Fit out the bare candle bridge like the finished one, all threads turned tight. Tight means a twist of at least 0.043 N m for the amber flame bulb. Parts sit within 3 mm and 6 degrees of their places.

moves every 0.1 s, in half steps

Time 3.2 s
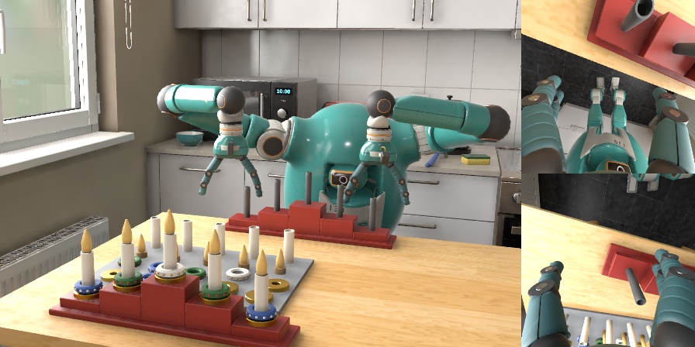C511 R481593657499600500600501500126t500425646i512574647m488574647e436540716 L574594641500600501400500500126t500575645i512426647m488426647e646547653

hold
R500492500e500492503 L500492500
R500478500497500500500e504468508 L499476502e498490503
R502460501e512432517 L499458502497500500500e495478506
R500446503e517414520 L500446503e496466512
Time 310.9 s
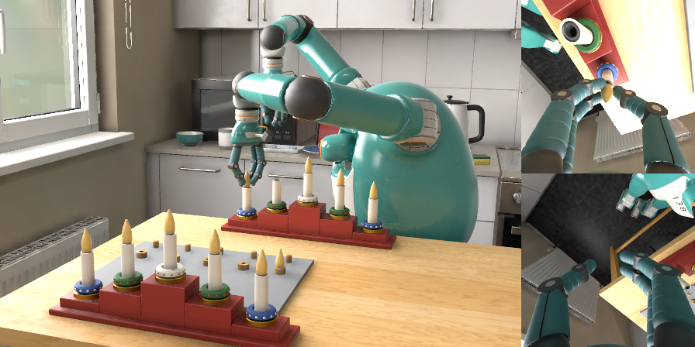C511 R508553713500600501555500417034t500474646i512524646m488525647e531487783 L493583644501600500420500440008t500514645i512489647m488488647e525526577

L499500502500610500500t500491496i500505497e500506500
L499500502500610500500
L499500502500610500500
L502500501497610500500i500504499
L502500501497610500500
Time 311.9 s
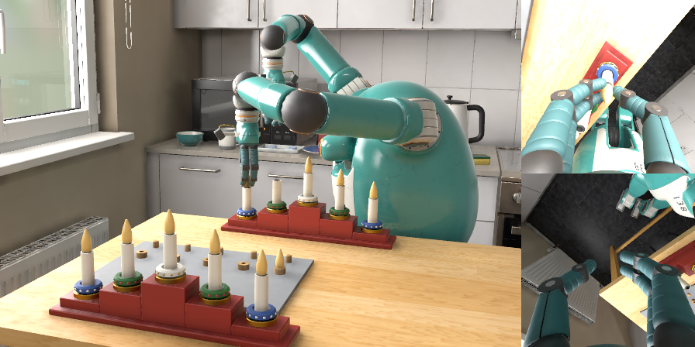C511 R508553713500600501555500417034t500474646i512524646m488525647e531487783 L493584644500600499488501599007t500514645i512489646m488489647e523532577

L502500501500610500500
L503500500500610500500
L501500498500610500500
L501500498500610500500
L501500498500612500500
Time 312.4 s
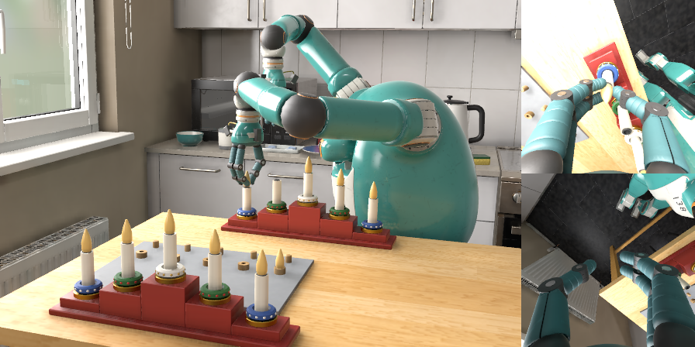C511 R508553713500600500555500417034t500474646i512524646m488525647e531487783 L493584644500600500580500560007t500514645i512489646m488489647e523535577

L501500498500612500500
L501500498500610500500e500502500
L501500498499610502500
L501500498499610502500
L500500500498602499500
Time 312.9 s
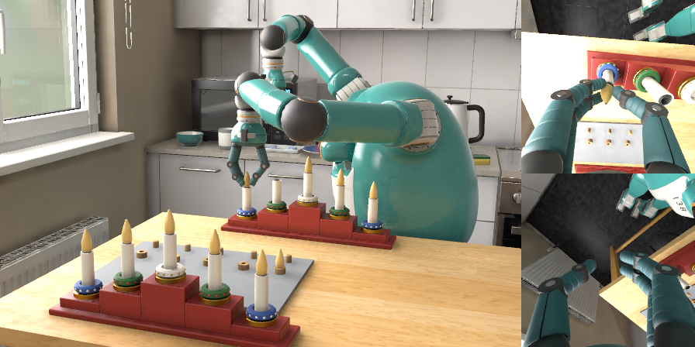C511 R508553713500600501555500417034t500474646i512524646m488525647e531487783 L494584644499600500596501471007t500514645i512489646m488488647e523537577

L500500500498564499500
L500500500500522500500
L500500500500504500500t500494498i500502499m500506498
hold
hold
L500500500500494500500t500496498m500504498
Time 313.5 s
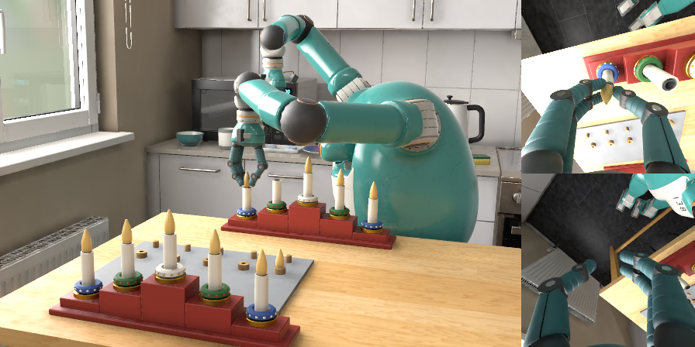C511 R508553713500600501555500417034t500474646i512524646m488525647e531487783 L494584644500600500583500445008t500514645i512489646m488488647e523538577

L500500500500482500500t500498500i500501500m500501500
L500500500500444500500t500501500i500499500m500499500
L499500502500408500500t500502500i500498500m500498500
L499500502500392500500t500503500i500496500m500497500
L499500502502388501500
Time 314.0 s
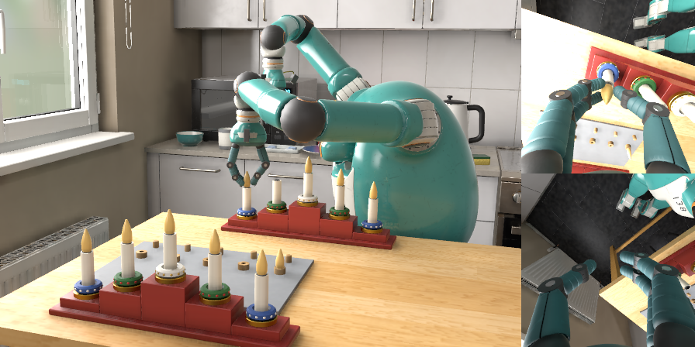C511 R508553713500600501555500417034t500474646i512524646m488525647e531487783 L493584644500600500600500502012t500516646i512487646m488486647e523536577

L499500502502386501500t500502500e503486500
L500500500502386501500t500501500i500498501m500498500
L500500500500388500500
L500502500501388498500i500498500
L499500502502388501500
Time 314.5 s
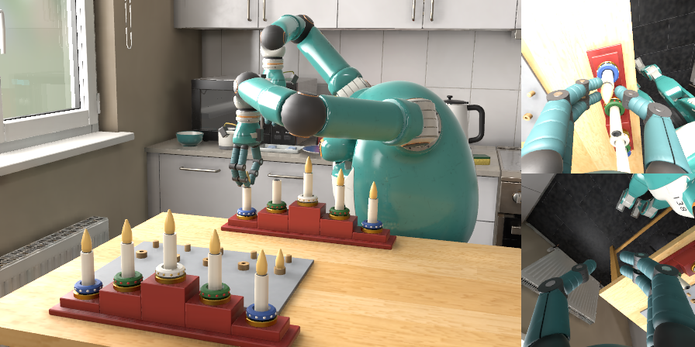C511 R508553713500600501555500417034t500474646i512524646m488525647e531487783 L493584644500600500546500589017t500518646i512484647m488483647e523534577

L497498500502388501500
L497498500500388500500e502484501
L498500499500388500500
L498500499500388500500
L498500499502388501500
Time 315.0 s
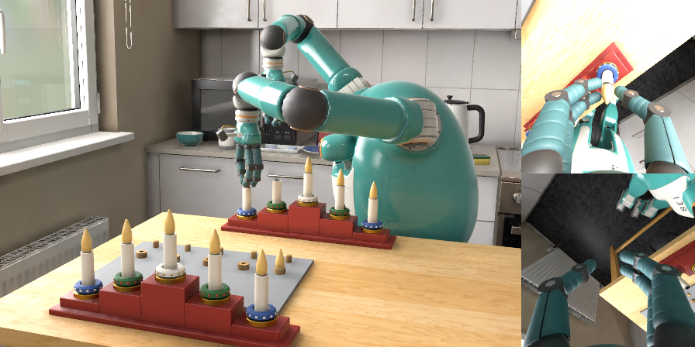C511 R508553713500600501555500417034t500474646i512524646m488525647e531487783 L493584644500600499445501583017t500518646i512483646m488483647e523531577

L498500499502386501500
L501500498500386500500
L501500498500388500500
L500500497502388501500e504482498
L500500497502388501500
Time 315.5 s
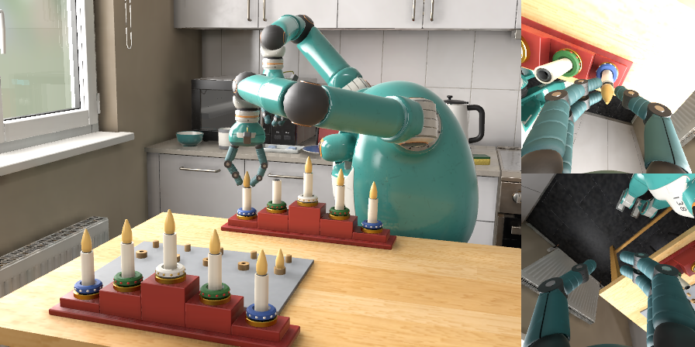C511 R508553713500600501555500417034t500474646i512524646m488525647e531487783 L493584644500600500400500491017t500518646i512483646m488483647e524528577

L501500498501388498500
L503498500501388498500
L501500498500388500500
L501500498502388501500
L502500501502396501500
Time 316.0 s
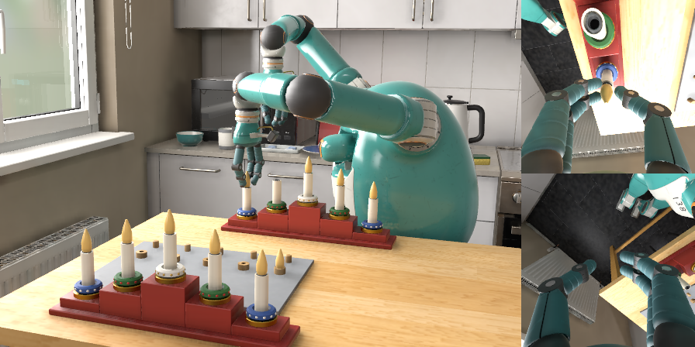C511 R508553713500600500555500417034t500474646i512524646m488525647e531487783 L493584643500600500459500409017t500518646i512483646m488483647e525525576

L502500501500434500500
hold
hold
hold
L500500500500504500500t500495500i500504500m500506499
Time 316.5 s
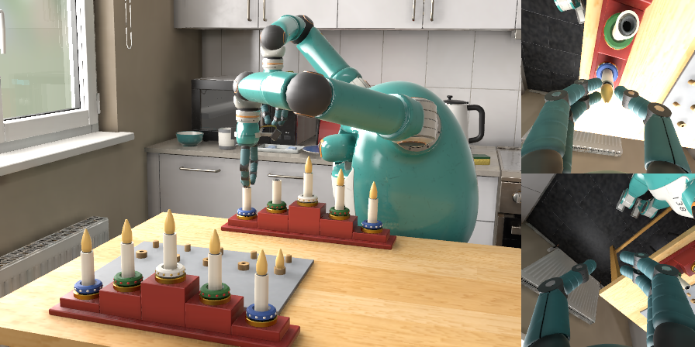C511 R508553713500600501555500417034t500474646i512524646m488525647e531487783 L493584644500600500487500401017t500518646i512483646m488483647e525524577

L500500500500508500500
L500500500500518500500t500495500i500504501m500506500
L500500500500530500500t500499500i500504500m500501500
L499500502500560500500i500505500e499502502
L499500502500592500500t500500499i500506499m500500499
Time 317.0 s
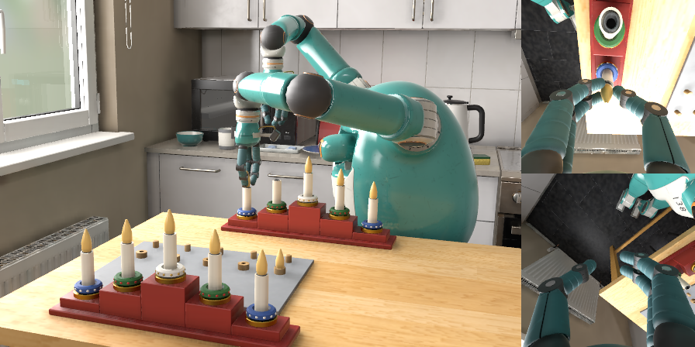C511 R508553713500600501555500417034t500474646i512524646m488525647e531487783 L493584644500600500460500408010t500515646i512488647m488487647e525524577

L499500502498606499500t500496498i500502499m500503499
L497502500498608499500t500491497i500503498m500507498
L497500500500608500500t500486495i500506497m500509497
L499500502500610500500t500486495i500508497m500510497
L499500502499610502500
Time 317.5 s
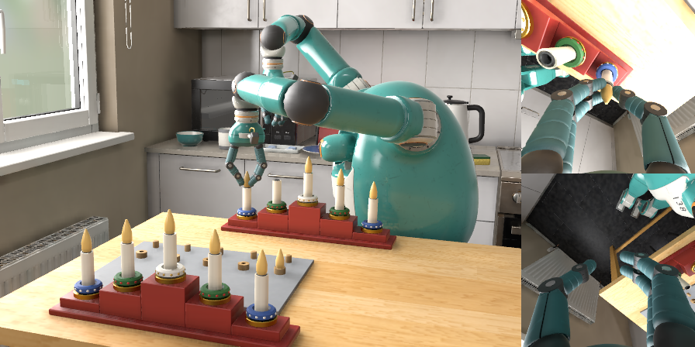C511 R508553713500600501555500417034t500474646i512524646m488525647e531487783 L493584644501600500403501476007t500513645i512489646m488488647e524528577

L502500501500608500500t500488495i500508497m500510496e499504502
L502500501498608499500
L502500501498608499500
L502500501500608500500
L502500501500608500500
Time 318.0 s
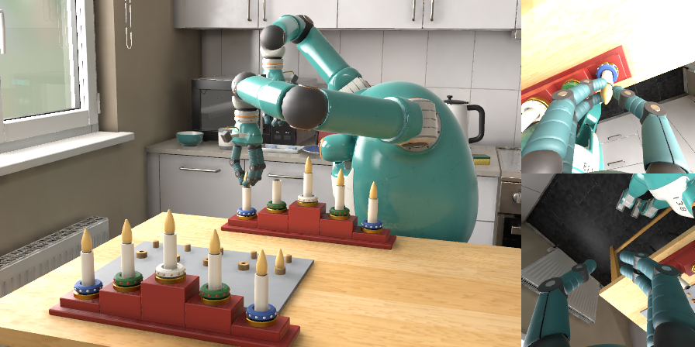C511 R508553713500600501555500417034t500474646i512524646m488525647e531487783 L493584644500600500437500578007t500513646i512490646m488488647e523531577

L502500501500610500500
L503500500500610500500
L503500500499608502500
L503500500499608502500e500504500
L503500500498608499500
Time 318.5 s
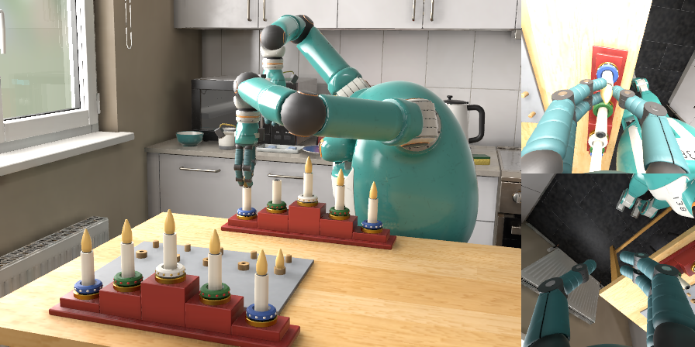C511 R508553713500600500555500417034t500474646i512524646m488525647e531487783 L493584645499600500534500594007t500513646i512490646m488488647e523534577

L501500498498608499500
L501500498500608500500
L501500498500608500500
L501500498500598500500
L501500498500586500500
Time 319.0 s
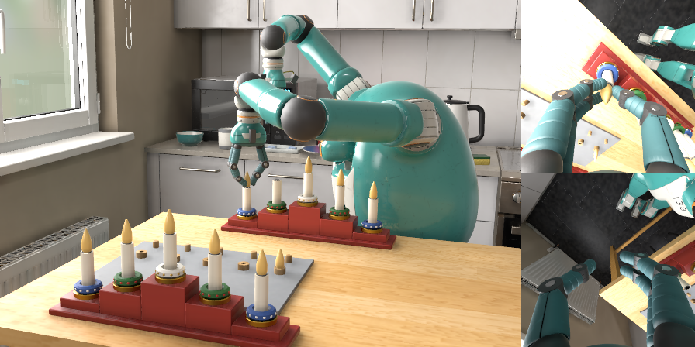C511 R508553713500600501555500417034t500474646i512524646m488525647e531487783 L494584644500600500597500522006t500513646i512490646m488488647e523536577

L500500497500576500500
L498500499498568499500
L500500500498558499500
L499500502500548500500i500509496m500507497e500496500
L500500503500540500500
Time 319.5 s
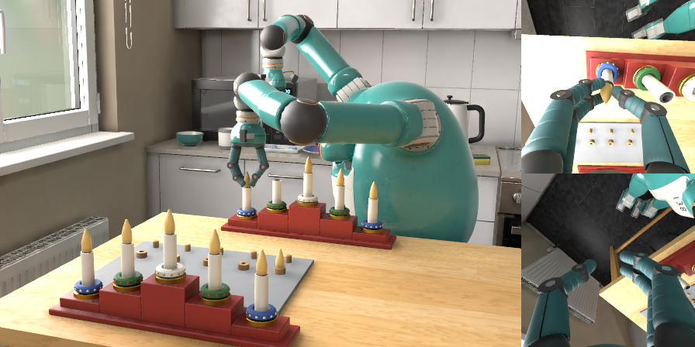C511 R508553713500600501555500417034t500474646i512524646m488525647e531487783 L493584644500600500593500464006t500513646i512488647m488491646e523537577

L500500503500530500500i500511496m500505498
L500500503500516500500
L500500503500506500500
Lm500503499
hold
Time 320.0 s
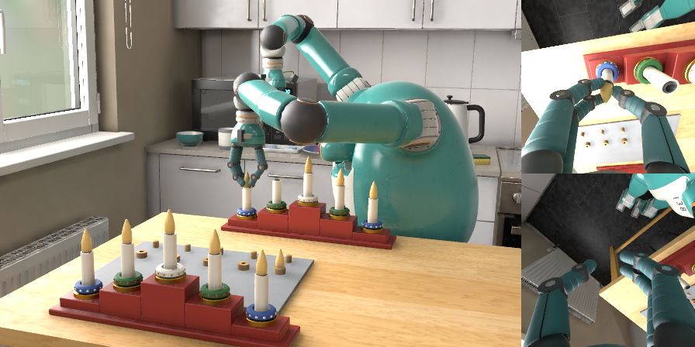C511 R508553713500600501555500417034t500474646i512524646m488525647e531487783 L493584643500600500587500451006t500513645i512487647m488492646e523537577

Lt500491496i500509496m500502499
L502498504t500497499i500503499m500501500
L502492504t500501500i500499500m500499500
L502476504t500502500i500498500m500498500
L502456501502498501500t500503500i500497500m500497500
L504440488502488501500t500504500i500496500m500496499e514448491
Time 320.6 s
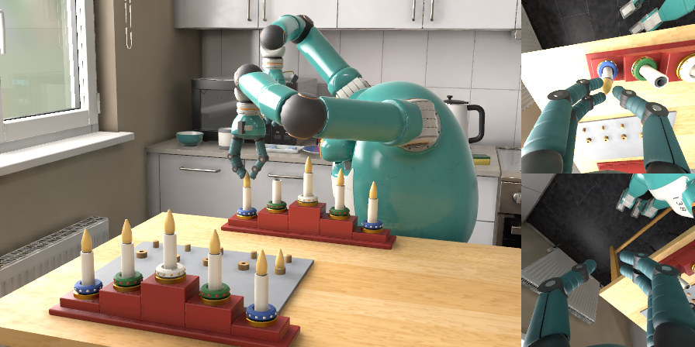C511 R508553713500600500555500417034t500474646i512524646m488525647e531487783 L494577644500600501588501452011t500515646i512484647m488489646e523535577

L507438470500474500500t500512500i500489500m500486500e524438481
L510456450500454500500t500510500i500491500e536458465
L515480431500438500500m500489501
L519494414500424500500
L521502403501414498500
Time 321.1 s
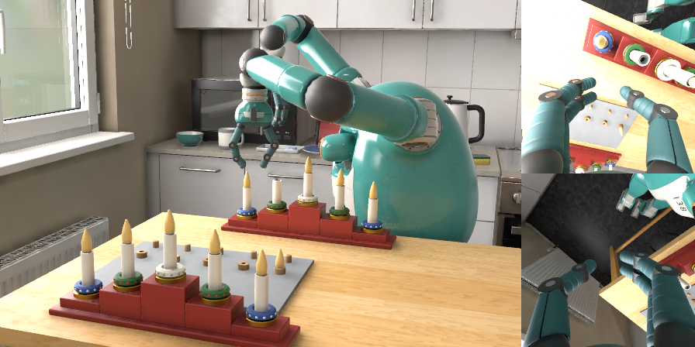C511 R508553713500600500555500417034t500474646i512524646m488525647e531487783 L498569626499600500600501505033t500526646i512475647m488476647e534525566

L521504398501410498500
L523504400500410500500
L523506400500410500500e586488449
L521510398500410500500e588488456
L521514398500408500500e585494464
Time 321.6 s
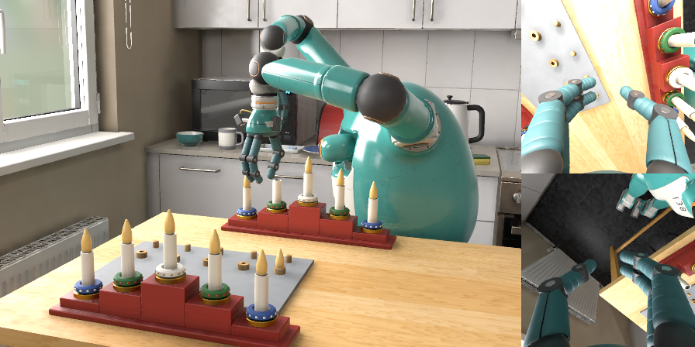C511 R508553713500600500555500417034t500474646i512524646m488525647e531487783 L503571601499600500567500574034t500526646i512475647m488475647e557523551

L521516398500408500500e582494471
L523524400501410498500
L523530400500410500500
L521540403500412500500
L519550409500418500500
